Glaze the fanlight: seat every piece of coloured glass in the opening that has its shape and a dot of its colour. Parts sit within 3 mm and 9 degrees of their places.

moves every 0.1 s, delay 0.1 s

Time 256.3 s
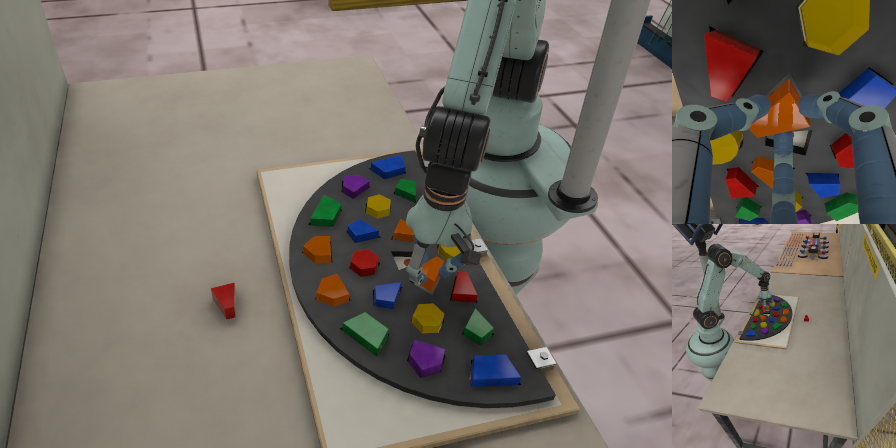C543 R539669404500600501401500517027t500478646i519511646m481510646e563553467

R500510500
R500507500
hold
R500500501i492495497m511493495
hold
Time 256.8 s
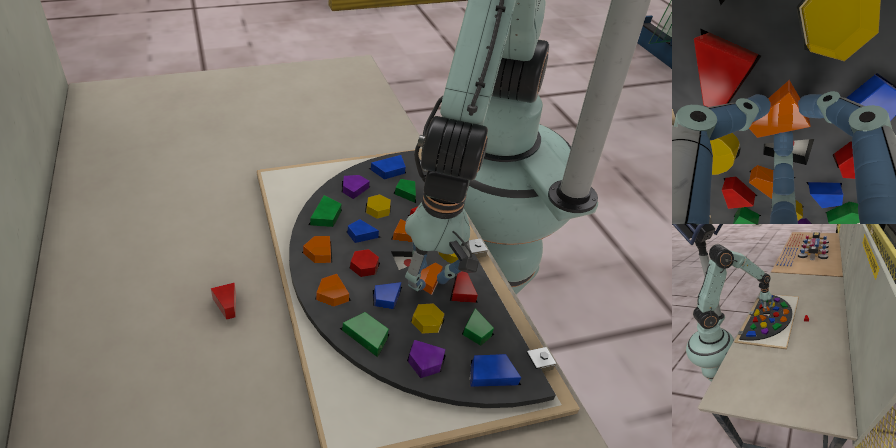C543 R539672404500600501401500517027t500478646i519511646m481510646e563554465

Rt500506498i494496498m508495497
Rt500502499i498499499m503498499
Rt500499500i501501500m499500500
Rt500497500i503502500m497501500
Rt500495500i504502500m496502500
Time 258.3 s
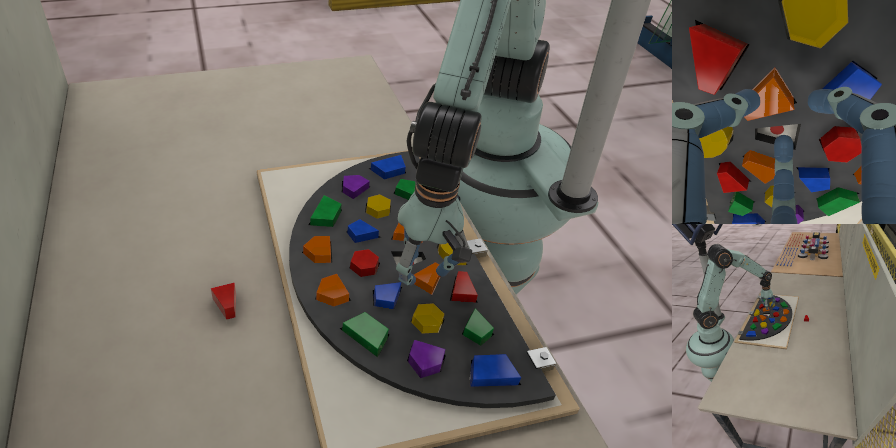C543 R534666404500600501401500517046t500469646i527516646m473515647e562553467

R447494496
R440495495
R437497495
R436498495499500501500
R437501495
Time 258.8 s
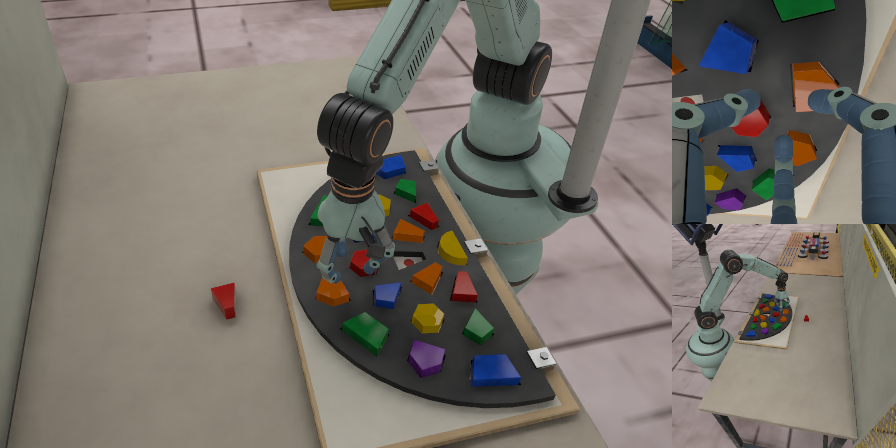C543 R503663401500600501401500517046t500469646i527516646m473515647e550561463

R438503495
R438506494
R438509494
R446512495
R457513496
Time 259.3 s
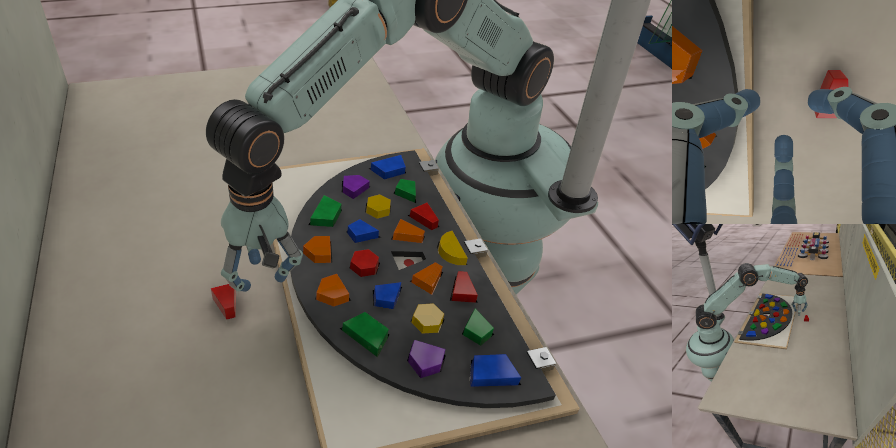C543 R469666398500600500401500517046t500469646i527516646m473515647e531579456

R471513498
R483512499
R492508499
hold
R501500500500500500500
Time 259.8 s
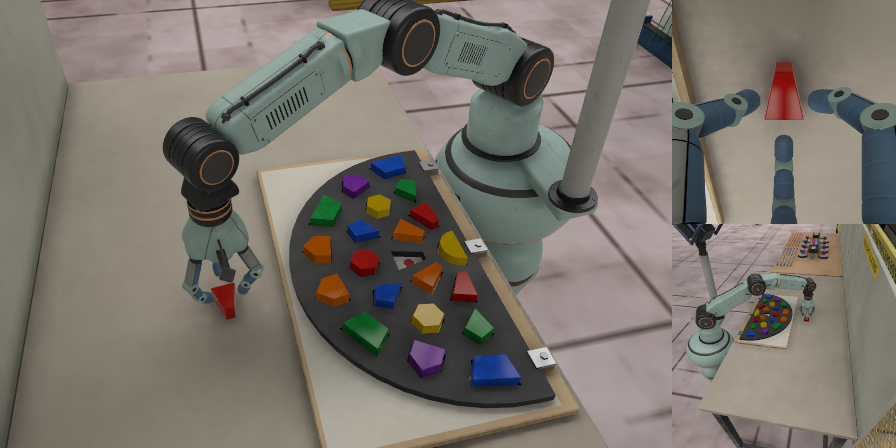C543 R457671397500600500401500517046t500469646i527516646m473515647e522594452

hold
R500501500t500504501i497498501m505497500
R500505499500501500500
R501509499t500505500i496498500
R501510499t500506500i495497500m505497500
R500508499t500506500i495497500m505497500
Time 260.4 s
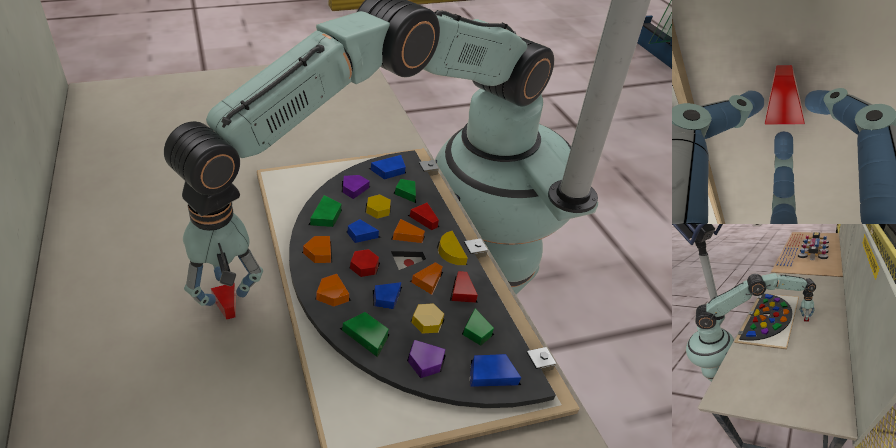C543 R458673397500600500402500518038t500473647i524514647m477513647e522595452

Rt500506500i496497500m505497500
R500501500t500506500i495497500m505497500
Rt500503498i497498498m504498498
R500501500t500506497i492495496m508496496
Rt500509495i488493494m512493494
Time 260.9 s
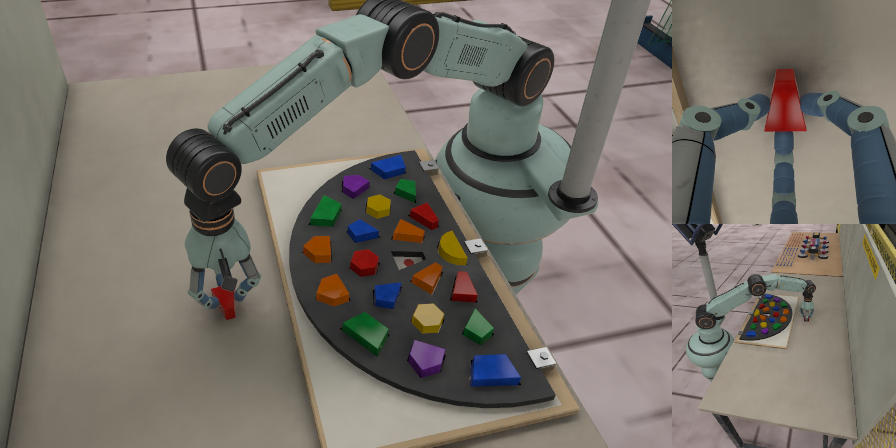C543 R458675397500600500402500518028t500479647i520512647m481511647e522595452

Rt500508497i490494496m510494496
R500498500t500506498i492495497m508496497
R500495500
R500489500
R500484500
R500482500
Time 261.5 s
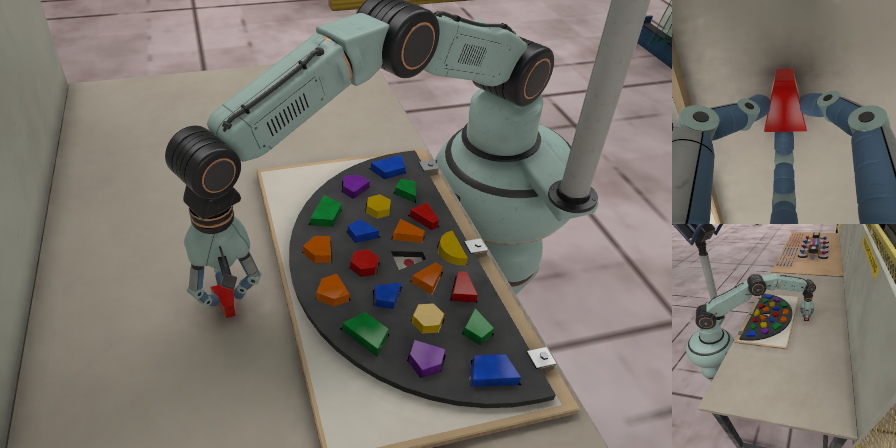C543 R458673397500600500402500518027t500479647i520511647m482511647e522594452

R500484500t500507497i491495496m508495496
R500491499t500508496i489494495m510494495
R500497500t500509496i488494495m511493495
hold
hold
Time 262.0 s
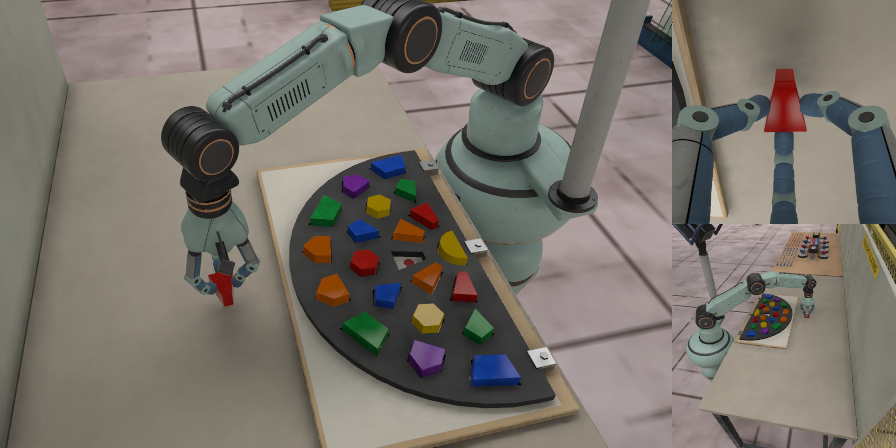C543 R458667396500600500402500518027t500479646i520512647m482510646e523593452

R507496502500496500500i489493495
R515493504500491500500
R527491507500485500500
R537491510500479499500
R547491513499473499500
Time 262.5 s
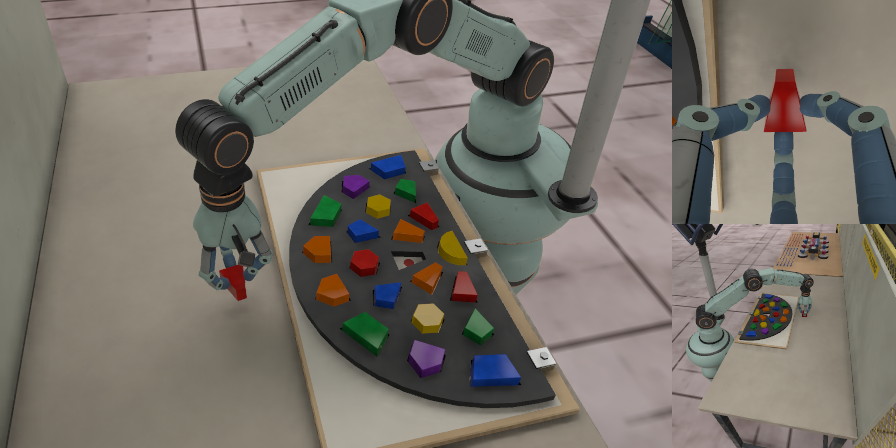C543 R464665398500600500400500505027t500479646i519512646m482510647e527584455

R554492514499469499500
R557494515500468499500
R557496515500468499500
R557497516500467499500
R556498516500468499500
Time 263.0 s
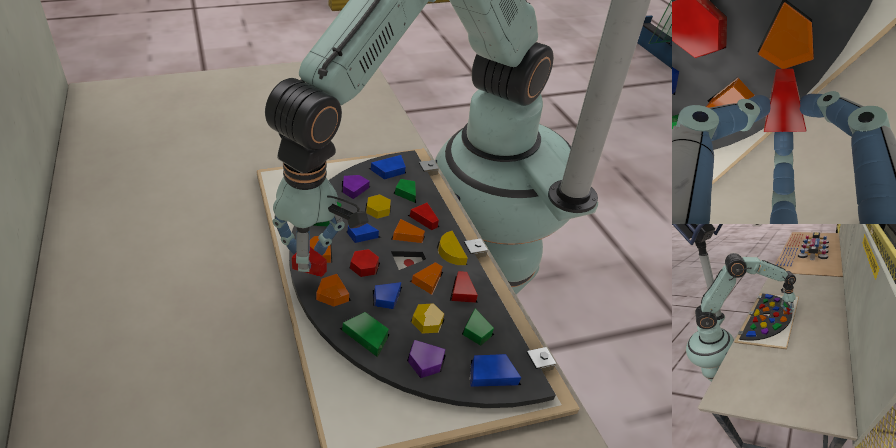C543 R493661406500600499414500450027t500479646i519512646m482510647e545562465

R556500515500468499500
R556502514500468499500
R548503513500472499500
R539504511500477499500
R526505507500485499500
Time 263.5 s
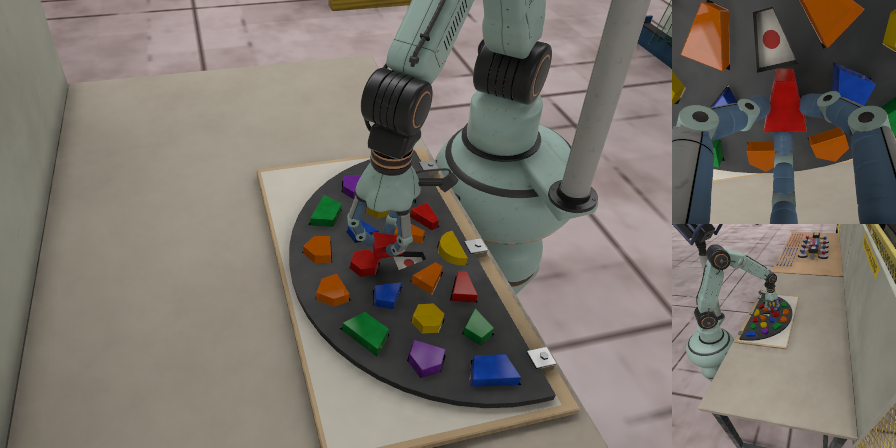C543 R523662415501600499457499410027t500479646i519512646m482510647e560551476

R515506503500491499500t500507498i491494496m510495496
R507508501t500506498i492495496m508496496
R502509500
R500505500
hold
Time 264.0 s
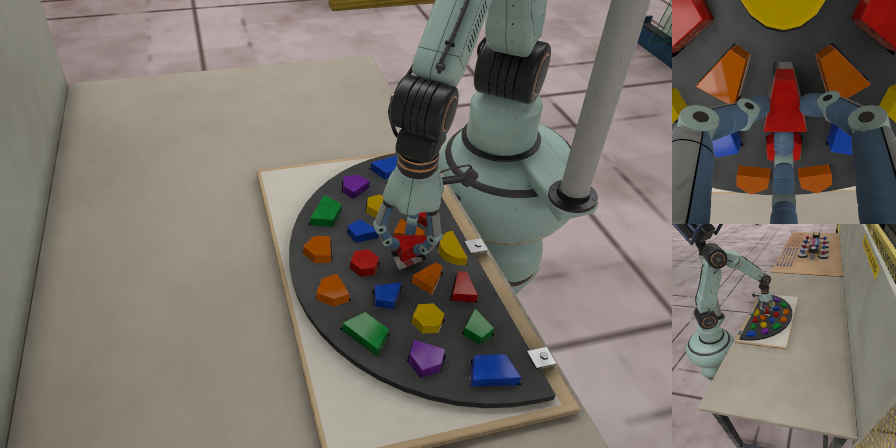C543 R531666417502600499472500404027t500479647i520511646m482510646e562550476

R500500500
hold
hold
R499504500501499499500
R498507500502499498500
R499508500
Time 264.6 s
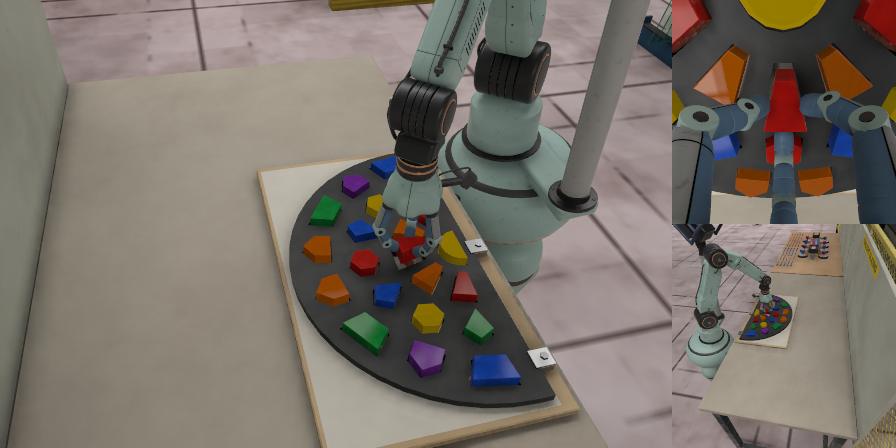C543 R531667417502600500472500404027t500479647i520511646m482510646e562550476

R500507500
R500508500
R500510500
R500507500
hold
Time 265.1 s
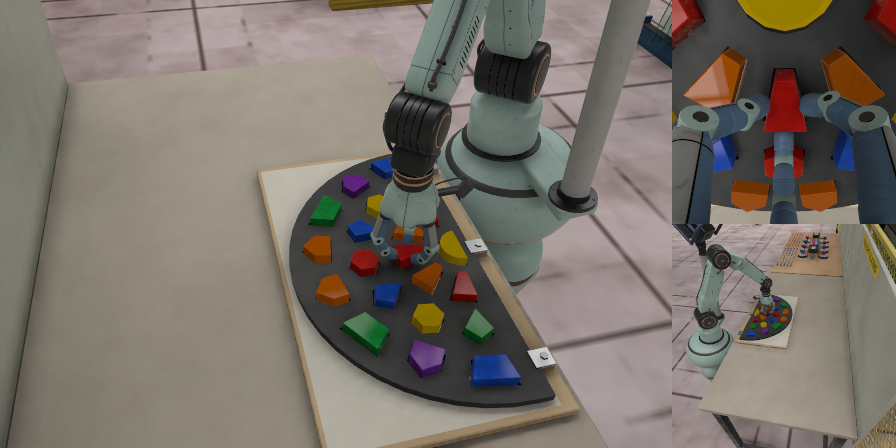C543 R531671417504600501472502404027t500479647i520511646m482510646e560552472

hold
Rt500505498i494497498m505497498
R500501500t500502499i498499499m502499499
Rt500499500i501500500m499500500
Rt500497500i503501500m497502500
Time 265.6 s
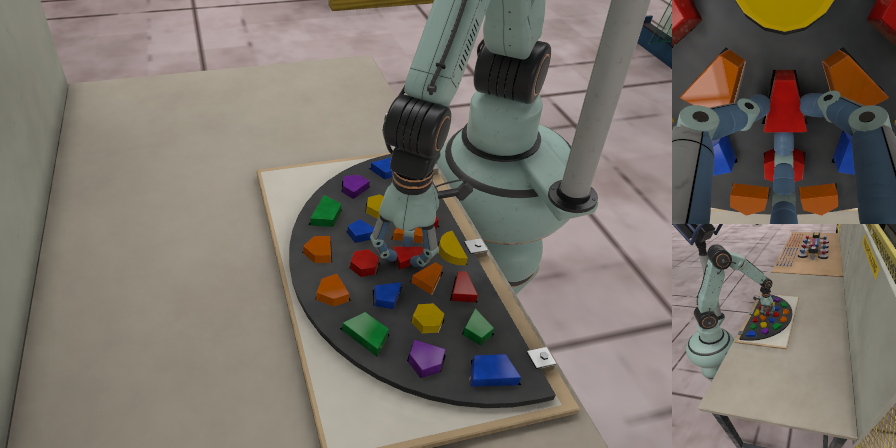C543 R531672417504600501472502404028t500479647i520512647m482511646e560552472

Rt500495500i504502500m496502500
R500500500t500492500i506503500m494504500
Rt500495500i503502500m496503500
Ri501501500
R500499500
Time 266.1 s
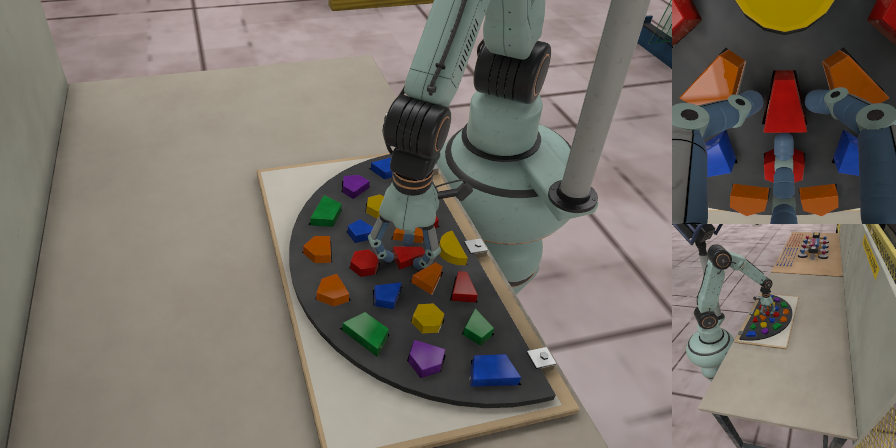C543 R531672417504600501472502404041t500471647i526514647m476514646e560552472

R500495500
R500490500
R500486500
R500485500
R500490500
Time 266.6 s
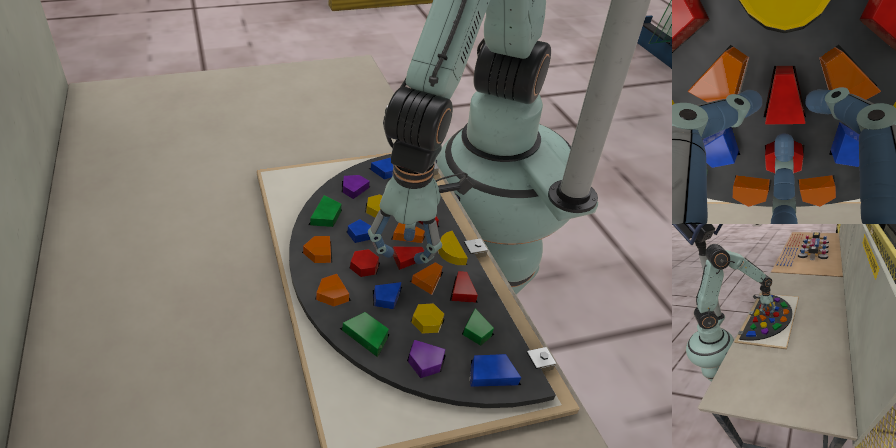C543 R531668417504600501472502404042t500471647i525515647m475515646e561551474

hold
hold
hold
R501494502t500488500i510506500m489506501
R502487504t500481500i517510500m483510501
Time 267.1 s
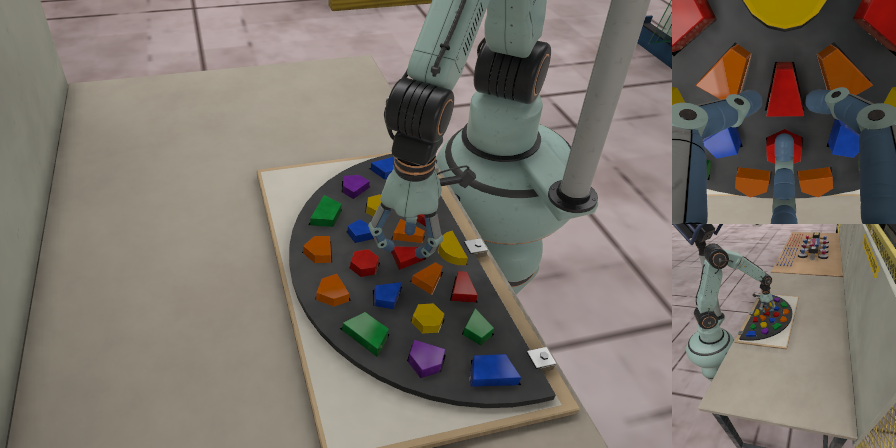C543 R531665417504600501472502404043t500470647i525515647m475515646e562550476

R503477507500500501500m484509500
R505468510
R507458512500500501500
R508454514500500502500
R507458513
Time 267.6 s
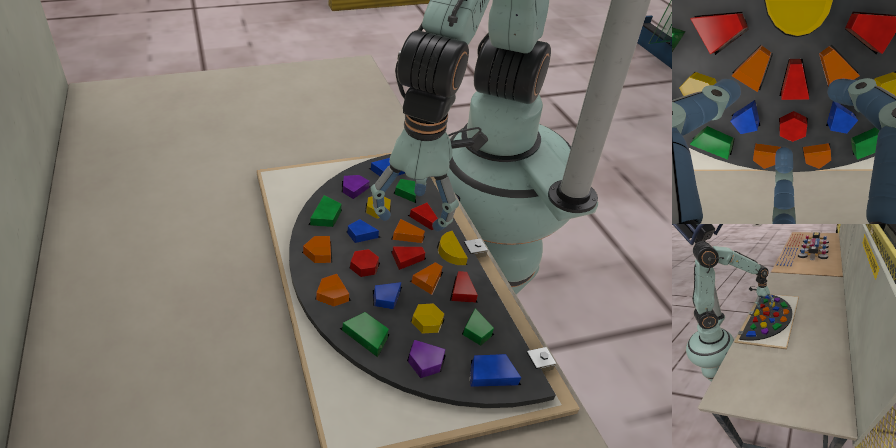C543 R533649422502600500472501404080t500452647i542524647m458524647e568546486

R505466510500500501500
R503477506
R501487504
R500494502
hold
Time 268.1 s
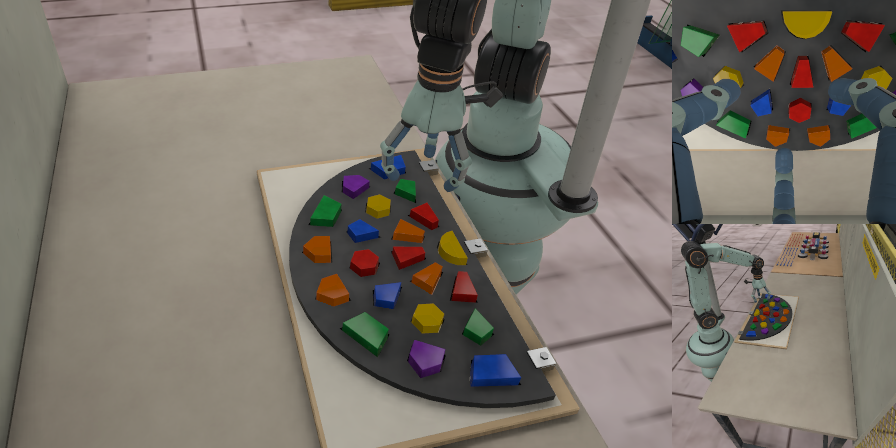C543 R535635426500600500472500404081t500452647i542524647m458525646e574543497

hold
hold
hold
hold
hold
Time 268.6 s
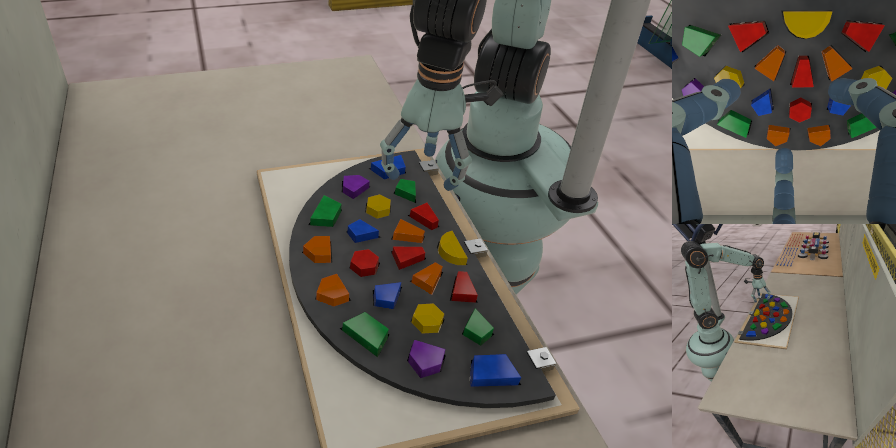C543 R535635426500600500472500404081t500452647i542524647m458525646e574543497

hold
hold
hold
hold
hold
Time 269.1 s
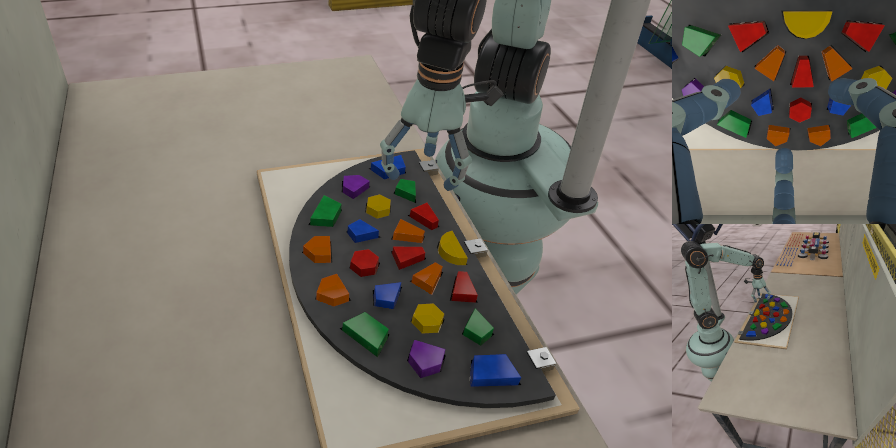C543 R535635426500600500472500404081t500452647i542524647m458525646e574543497

done
